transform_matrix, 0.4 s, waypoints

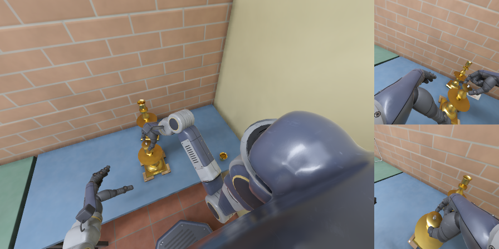R 468 -119 221, 1 45 -89, 100 -2 0, 25, tips 15 19 124, 15 74 125, 6 45 63, -10 43 56, -22 42 51. L 387 34 241, 31 -78 -55, -94 -33 -6, 96, tips 15 12 123, 21 -106 124, 4 -106 125, -13 -107 122, -28 -104 102. Base. Camera 93 -47 761, 50 -39 -77, -61 -79 0
right matrix: 0.016 1.000 0.007 0.468 0.893 -0.017 0.450 -0.119 0.450 -0.001 -0.893 0.221; gripper: 0.025; thumb: 0.015 0.019 0.124; index: 0.015 0.074 0.125; middle: 0.006 0.045 0.063; ring: -0.010 0.043 0.056; little: -0.022 0.042 0.051
left matrix: 0.137 -0.942 0.307 0.387 -0.537 -0.331 -0.776 0.034 0.832 -0.059 -0.551 0.241; gripper: 0.096; thumb: 0.015 0.012 0.123; index: 0.021 -0.106 0.124; middle: 0.004 -0.106 0.125; ring: -0.013 -0.107 0.122; little: -0.028 -0.104 0.102
base: 0.000 0.000 0.000

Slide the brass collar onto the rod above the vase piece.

right matrix: 0.021 1.000 0.010 0.468 0.893 -0.023 0.450 -0.137 0.451 -0.001 -0.893 0.231; gripper: 0.035; thumb: 0.015 0.010 0.124; index: 0.015 0.083 0.126; middle: 0.006 0.044 0.065; ring: -0.010 0.043 0.057; little: -0.021 0.041 0.052
left matrix: 0.136 -0.942 0.308 0.387 -0.537 -0.331 -0.776 0.034 0.832 -0.060 -0.551 0.241
